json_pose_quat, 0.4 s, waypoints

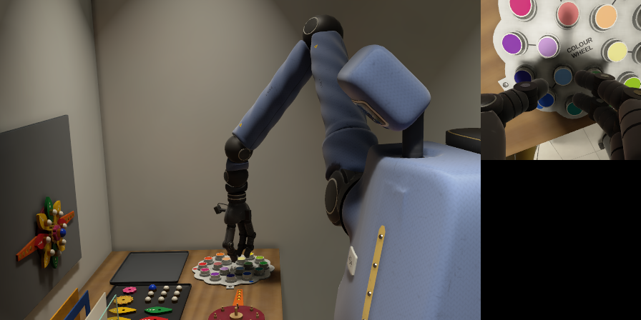R 289 -746 78, 1 -1 -100, -66 -75 0, 30, tips 0 -27 177, 15 26 178, -15 26 178. Base. Camera 522 941 707, -14 -97 -18, -99 15 -4
{"arm": {"position": [0.289, -0.746, 0.078], "rotation": [0.003, 0.936, -0.353, 0.004], "gripper": 0.030, "thumb": [0.000, -0.027, 0.177], "index": [0.015, 0.026, 0.178], "middle": [-0.015, 0.026, 0.178]}, "base": [0.000, 0.000, 0.000]}

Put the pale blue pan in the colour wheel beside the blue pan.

{"arm": {"position": [0.287, -0.746, 0.140], "rotation": [0.002, 0.936, -0.353, 0.003], "gripper": 0.031, "index": [0.015, 0.025, 0.178]}}
